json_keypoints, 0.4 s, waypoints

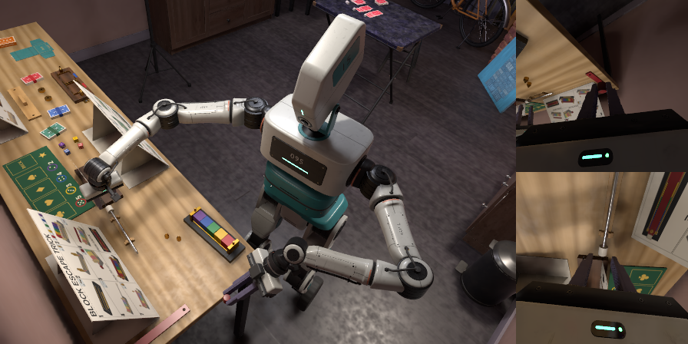R 537 -533 59, -6 -25 -97, 97 -24 0, 44. L 544 69 138, 60 -38 -71, 54 84 0, 21. Base. Camera 872 314 1192, -55 -34 -76, -61 79 8
{"right": {"points": [544.6, -502.5, 174.9, 506.1, -525.3, 59.0, 568.1, -540.6, 59.1]}, "left": {"points": [472.4, 114.4, 223.6, 554.7, 86.2, 138.5, 532.9, 52.0, 138.4]}, "base": [0.0, 0.0, 0.000]}

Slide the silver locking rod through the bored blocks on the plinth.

{"right": {"points": [543.5, -507.2, 134.5, 508.9, -531.1, 18.6, 563.1, -544.3, 18.6]}, "left": {"points": [472.6, 114.2, 223.5, 549.4, 77.3, 138.4, 538.6, 60.4, 138.3]}, "base": [-0.2, 0.0, 0.000]}
